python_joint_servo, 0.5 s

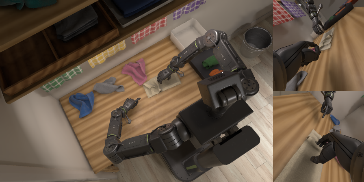R joints 92 16 -145 88 11 8 74, 466 -33 874, -1 0 -100, 16 99 0, 44, tips 13 11 105, 17 68 105, 3 68 105, -11 68 103, -23 69 91. L joints 33 63 -74 88 -29 30 72, 436 234 862, 16 -34 -93, -38 85 -37, 0, tips 28 -66 79, 24 -92 102, 4 -33 54, -9 -31 49, -19 -31 46. Torso joints 842. Base. Camera -40 342 2288, 36 -11 -93, -51 -85 -10
right.servo_j([1.602, 0.283, -2.533, 1.536, 0.193, 0.140, 1.295])
right.gripper.move(0.044)
right.move_thumb(0.013, 0.011, 0.105)
right.move_index(0.017, 0.068, 0.105)
right.move_middle(0.003, 0.068, 0.105)
right.move_ring(-0.011, 0.068, 0.103)
right.move_little(-0.023, 0.069, 0.091)
left.servo_j([0.578, 1.101, -1.285, 1.534, -0.498, 0.531, 1.257])
left.gripper.move(0.000)
left.move_thumb(0.028, -0.066, 0.079)
left.move_index(0.024, -0.092, 0.102)
left.move_middle(0.004, -0.033, 0.054)
left.move_ring(-0.009, -0.031, 0.049)
left.move_little(-0.019, -0.031, 0.046)
torso.move(0.842)
base.move(0.000, 0.000, 0.000)

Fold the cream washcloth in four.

right.servo_j([1.535, 0.314, -2.472, 1.539, 0.170, 0.114, 1.250])
right.gripper.move(0.019)
right.move_thumb(0.013, 0.027, 0.103)
right.move_index(0.017, 0.056, 0.104)
right.move_middle(0.003, 0.058, 0.104)
right.move_ring(-0.011, 0.055, 0.102)
right.move_little(-0.023, 0.057, 0.092)
left.move_little(-0.018, -0.032, 0.046)
